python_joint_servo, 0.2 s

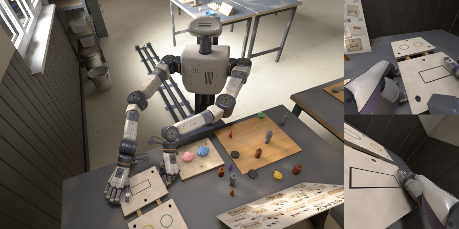R joints 78 24 -72 40 -134 34 -149, 871 -275 -12, 40 -1 -92, 92 -4 40, 0, tips 64 96 80, 22 84 105, 5 84 111, -14 79 106, -32 68 91. L joints 87 -11 -85 39 41 -68 111, 774 -111 17, 36 -39 -85, -74 -67 -1, 29, tips 12 -17 124, 14 -77 125, 6 -43 74, -10 -40 66, -21 -39 60. Torso joints 468. Base. Camera 1165 98 878, -67 -21 -71, -22 97 -8
right.servo_j([1.364, 0.420, -1.252, 0.707, -2.335, 0.590, -2.595])
right.gripper.move(0.000)
right.move_thumb(0.064, 0.096, 0.080)
right.move_index(0.022, 0.084, 0.105)
right.move_middle(0.005, 0.084, 0.111)
right.move_ring(-0.014, 0.079, 0.106)
right.move_little(-0.032, 0.068, 0.091)
left.servo_j([1.510, -0.200, -1.478, 0.684, 0.711, -1.179, 1.945])
left.gripper.move(0.029)
left.move_thumb(0.012, -0.017, 0.124)
left.move_index(0.014, -0.077, 0.125)
left.move_middle(0.006, -0.043, 0.074)
left.move_ring(-0.010, -0.040, 0.066)
left.move_little(-0.021, -0.039, 0.060)
torso.move(0.468)
base.move(0.000, 0.000, 0.000)

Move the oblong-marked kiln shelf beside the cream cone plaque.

right.servo_j([1.369, 0.424, -1.254, 0.726, -2.339, 0.593, -2.593])
right.move_thumb(0.064, 0.096, 0.079)
right.move_index(0.024, 0.078, 0.104)
right.move_little(-0.032, 0.069, 0.091)
left.servo_j([1.516, -0.209, -1.476, 0.674, 0.710, -1.179, 1.942])
left.gripper.move(0.028)
left.move_thumb(0.018, -0.017, 0.125)
left.move_index(0.016, -0.077, 0.126)
left.move_ring(-0.010, -0.041, 0.066)
